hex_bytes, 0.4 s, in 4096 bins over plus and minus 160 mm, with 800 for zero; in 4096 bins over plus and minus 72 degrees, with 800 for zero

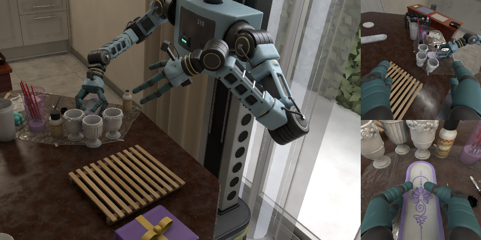R -288 758 1258, -6 64 -77, -100 0 8, 19, tips 19 -22 128, 19 13 127, -19 42 131, -19 -42 131. L -54 501 1005, -78 57 28, 26 -12 96, 112, tips 19 66 131, 19 -66 131, -19 -66 131, -19 66 131. Camera 786, 4 52 85, 100 -8 0

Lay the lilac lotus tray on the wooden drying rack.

8008008008008008007688006F682E8009AD86D80098285A80067C866800800800800800800000800800800800800800800800800800800800
